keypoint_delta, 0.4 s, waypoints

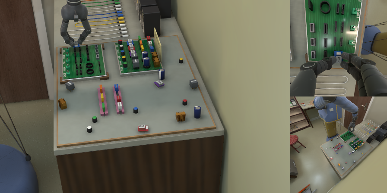R -331 1039 1849, -7 100 -1, -99 -7 -15, 11, tips 0 -17 176, 15 17 178, -15 16 178. Base. Camera 1112, -2 59 81, 100 3 0

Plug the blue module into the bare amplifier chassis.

R503507500488500500510501505t500507497i500494498m500494498 B500500500
